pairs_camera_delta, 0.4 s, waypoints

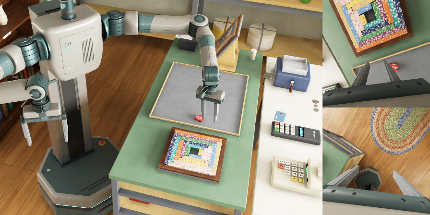R -444 126 1484, -5 76 65, -98 9 -18, 128. L 242 49 1892, 6 79 62, -88 -25 40, 49. Base. Camera 1341, 4 -76 -64

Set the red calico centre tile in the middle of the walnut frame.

R: position x=+0 y=+0 z=+0 | L: position x=-33 y=-28 z=+85 rotation rx=+2.1 ry=+1.0 rz=+8.5
